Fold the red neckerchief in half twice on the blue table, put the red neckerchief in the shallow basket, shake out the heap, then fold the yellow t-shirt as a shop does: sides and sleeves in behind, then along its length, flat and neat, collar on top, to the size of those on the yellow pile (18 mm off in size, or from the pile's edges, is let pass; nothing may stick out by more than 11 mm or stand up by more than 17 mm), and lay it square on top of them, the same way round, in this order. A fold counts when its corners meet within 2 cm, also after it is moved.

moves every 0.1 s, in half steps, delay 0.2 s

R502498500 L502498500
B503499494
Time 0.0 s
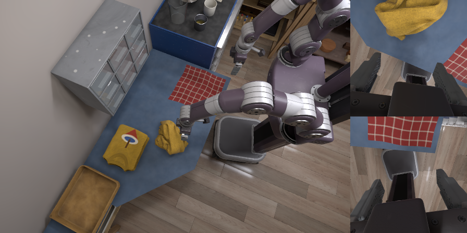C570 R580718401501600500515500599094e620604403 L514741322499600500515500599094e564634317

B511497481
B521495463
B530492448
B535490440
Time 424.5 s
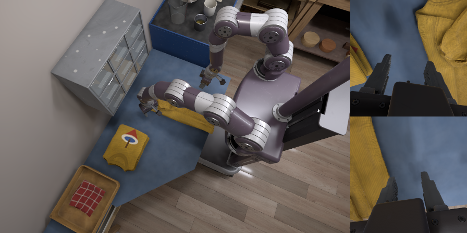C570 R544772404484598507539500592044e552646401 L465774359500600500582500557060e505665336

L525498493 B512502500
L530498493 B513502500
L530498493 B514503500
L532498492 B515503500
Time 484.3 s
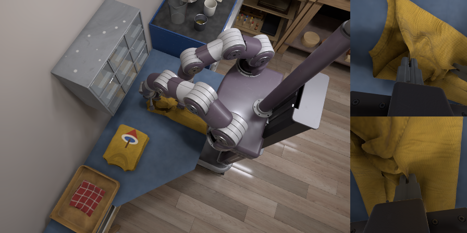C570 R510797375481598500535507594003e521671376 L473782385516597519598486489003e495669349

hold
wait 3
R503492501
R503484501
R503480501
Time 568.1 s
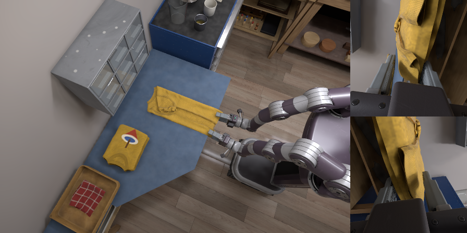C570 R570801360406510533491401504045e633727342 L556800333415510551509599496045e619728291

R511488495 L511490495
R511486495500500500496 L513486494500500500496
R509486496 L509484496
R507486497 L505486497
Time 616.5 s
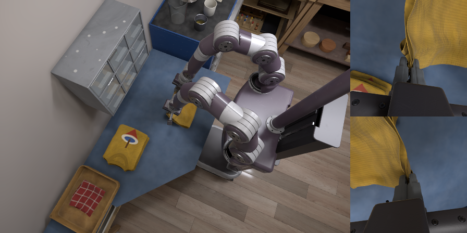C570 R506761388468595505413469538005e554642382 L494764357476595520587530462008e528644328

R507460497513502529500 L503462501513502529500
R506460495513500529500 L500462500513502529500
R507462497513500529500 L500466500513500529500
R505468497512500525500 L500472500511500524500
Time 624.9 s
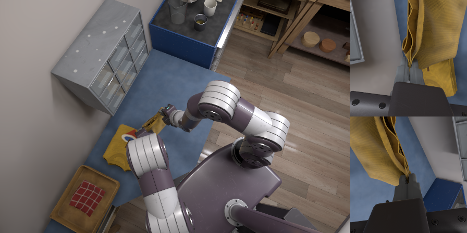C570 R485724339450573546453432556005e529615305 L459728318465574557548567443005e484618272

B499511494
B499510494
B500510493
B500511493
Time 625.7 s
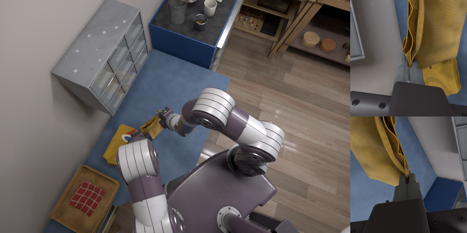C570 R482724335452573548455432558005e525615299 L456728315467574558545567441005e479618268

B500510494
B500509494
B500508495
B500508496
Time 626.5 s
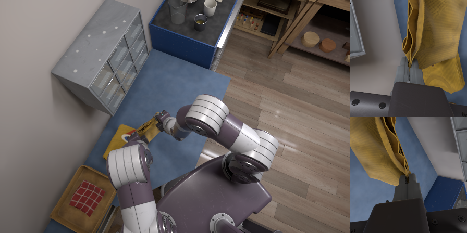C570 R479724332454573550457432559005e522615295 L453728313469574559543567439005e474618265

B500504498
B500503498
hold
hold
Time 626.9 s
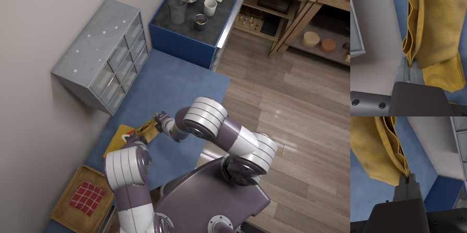C570 R479724332454573550457432560005e520615294 L452728312469574559543567439005e473618265

hold
hold
hold
hold
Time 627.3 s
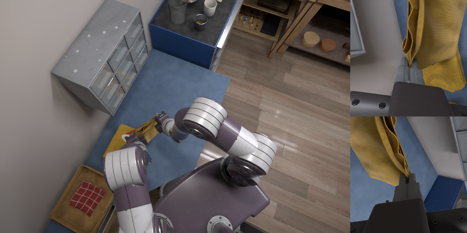C570 R479724332454573550457432560005e520615294 L452728312469574559543567439005e473618265

hold
hold
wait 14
R501496498e504500498 L501496498e501500496
Re509502494 Le502500490
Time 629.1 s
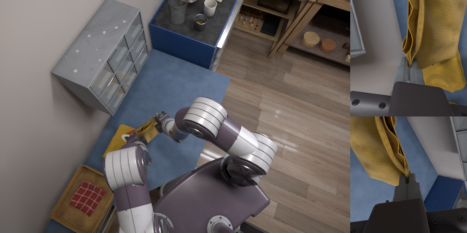C570 R479724331454573550457432560005e520615294 L452728312469574559543567439005e473618265

Re516504491 Le504502483
Re520506489 Le503506478
Re521506488 Le504506476
Re520506489 Le505506479
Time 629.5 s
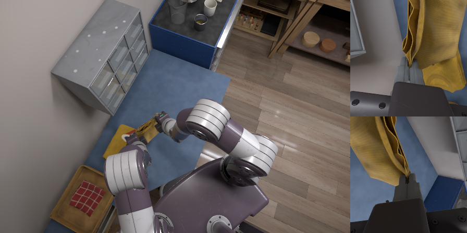C570 R479724331454573550457432560005e523615292 L452728312469574560543567439005e474618261

Re516506491 Le503504482
Re513506492 Le503504485
Re512506494 Le502504487
Re512504494 Le502504490
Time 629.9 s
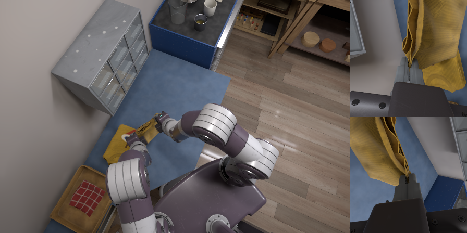C570 R479724331454573550457432560005e527617290 L452728312469574560543567439005e475619257

Re509504494 Le502504490
Re508504496 Le501504491
Re507504497 Le500504493
Re505504496 Le502504494
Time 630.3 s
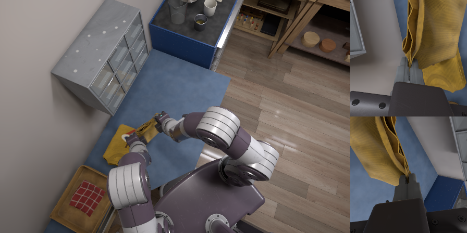C570 R479724331454573550457432560005e529618289 L452728312469574559543567439005e475620255

Re505504496 Le502504494
Re505502496 Le502504494
Re504502498 Le501504496
Re504502498 Le500502497
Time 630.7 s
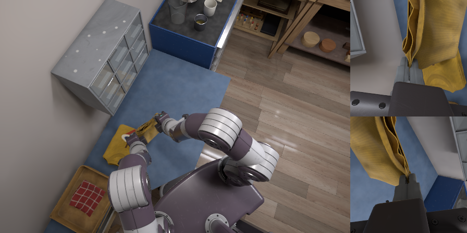C570 R479724331454573550457432560005e530618288 L452728312469574560543567439005e475621253

Re503502500 Le500502497
Re503502500 Le500502497
Re503502500 Le500502497
Re503502500 Le500502497
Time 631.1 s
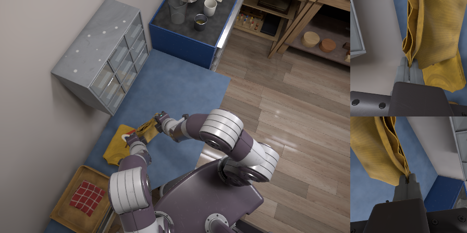C570 R479724331454573550457432560005e531619288 L452728312469574559543567439005e476621253

Re503502500 Le500502497
Re503502500 Le501502498
Re501502498 Le501502498
Re508504496 Le502506490
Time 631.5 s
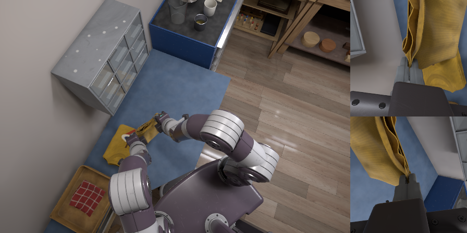C570 R479724331454573550457432560005e532619287 L452728312469574559543567439005e476621252

Re514508490 L501500498e504508483
R503498500 Le504510483
hold
R501498498
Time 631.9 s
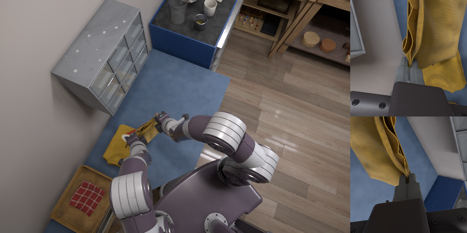C570 R479724331454573550457432560005e534620286 L452728312469574560543567439005e476623249

hold
hold
hold
hold
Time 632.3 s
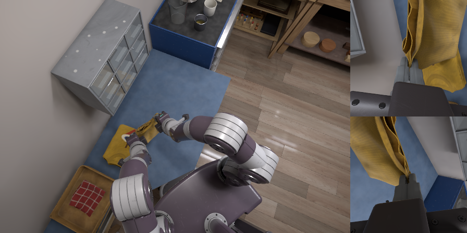C570 R479724331454573550457432560005e534621286 L452728312469574559543567439005e476623249

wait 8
R497500490503508502500 L491500499503506502500
R490502483505516503500 L481500499507514505500
R484502477508520503500 L475500497508520506500
R482502473509522504500 L472502498510522507500
R481504472511526505500 L470502501513524506500
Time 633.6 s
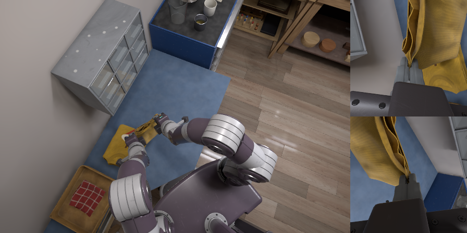C570 R477724329458571557465430561005e529621284 L448728313473571565536570438005e473624248

R480504473513528506500 L469502503513524506500
R481504475512526504500 L471504504513524506500
R481504475512526504500 L473502508513524506500
R482504477512526504500 L476502510511524505500
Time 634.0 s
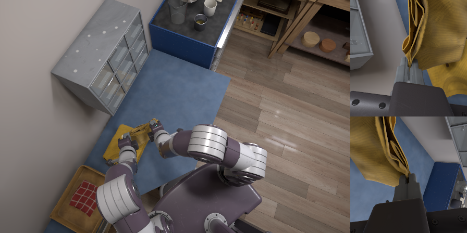C570 R472726323468564570479423561005e519625278 L441729313482564575521577439005e464628249

R481504479512524504500 L476502510511524505500
R478504482510524502500 L476502513512524504500
R477504484512524501500 L476502513513522502500
R475504483513524502500 L475502512513522502500
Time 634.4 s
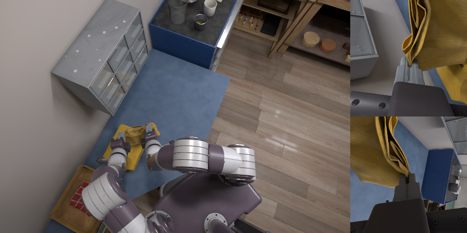C570 R468727319479558579490418557005e509632271 L436730315493558581510581443005e454633250

R475502483513524502500 L476500513512522501500
R476502486512526501500 L476500513512522501500
R474504489513526499500 L476502513512522501500
R471504489513524499500 L476502517514524500500
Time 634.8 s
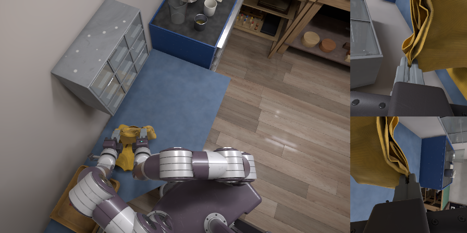C570 R462728315495550586500414550005e500641267 L430731319506550586500586449005e444639251

R470504491513524499500 L475502519513524499500
R469504493514526498500 L475502522513524499500
R466504493514528498500 L476502524514526498500
R465504495512526496500 L476502524514524498500
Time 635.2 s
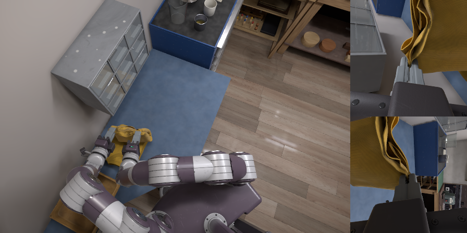C570 R454729313516541590509409540005e491654264 L423732323525541588491591460005e435647252

R468504497512524496500 L480500522514522498500
R474502499511520498500 L485498519511518498500
R481500499508514499500 L490500515508514499500
R493500500506508499500 L497498508
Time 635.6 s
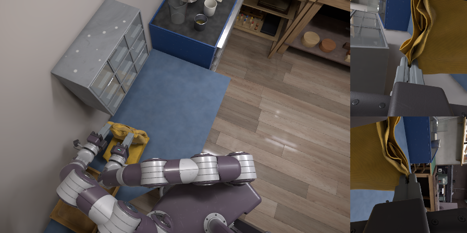C570 R447730312532534588512406531005e484672265 L418733327539533586488594469005e428658255

hold
hold
hold
hold
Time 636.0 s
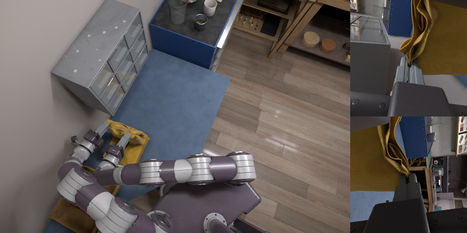C570 R445731312537531588513405528005e483677265 L417733329543531585487595472005e426660255

R503498500
L503498502
R506496499
hold
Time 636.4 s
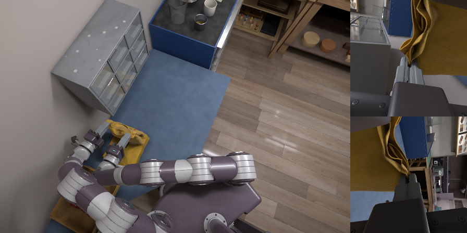C570 R445731312537531588513405528005e483677265 L417733329543531585487595472005e426660256

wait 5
R504498501
hold
hold
hold
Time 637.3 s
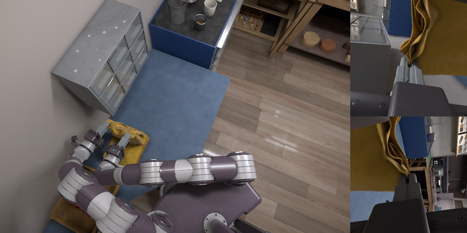C570 R445731312537531588513405528005e483677265 L417733329543531585487595472005e427660256

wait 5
R506504509501500498500 L509504511504500498500
R511510520504500498500 L514510525508500496500
R514514529506500499500 L518514534510500497500
R515514530506500499500 L518514537510500497500
R515514530504500498500 L519512535510500497500
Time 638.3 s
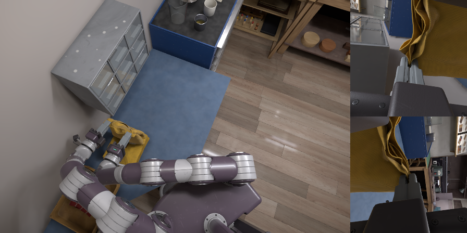C570 R447733316537528588512404526005e483678267 L419735334544526586489596476005e427665259

R515510528504500498500 L519510533510500497500
R514508525 L515506530507498497500
R513506524503500500500 L514504529506498499500
R513502524503500500500 L515504528
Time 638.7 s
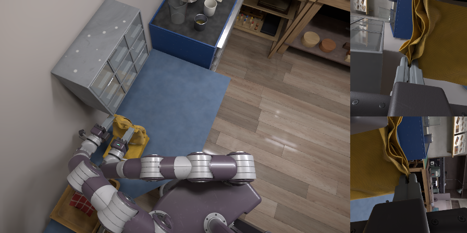C570 R449735321538526589511403524005e483680270 L422738341545521587491598481005e428672263

R511502522 L514502525504500498500
R510502517 L512500521
R508500513 L510500514
R505498506 L507498507
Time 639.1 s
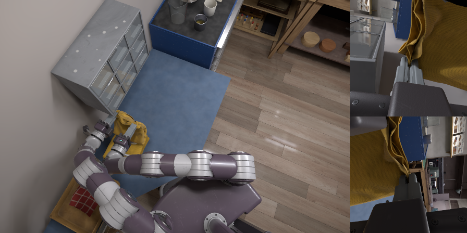C570 R451737327538525589510403522005e483680273 L425739347545518587493598484005e430675266

hold
R504498498503500500500
hold
R503498500
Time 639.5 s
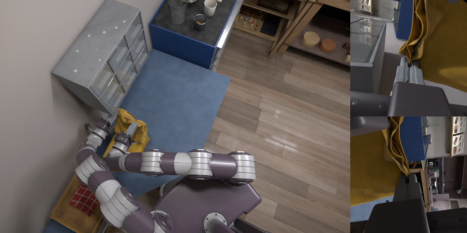C570 R451737328538524589510403522005e483680274 L426739348545518588493598484005e431675267

L503498500
hold
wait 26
R504490501 L503492500507500497500
R504482501503500500500 L502484497512500496500
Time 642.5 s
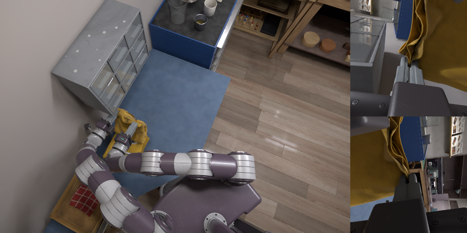C570 R451737328538524589510403522005e483680274 L425739348545518588493598484005e430675267

R504476501 L501480496515500493500
R504476501504500498500 L501480496515500493500
R506480502 L501484498513500495500
R503484502503500500500 L503488500510500497500
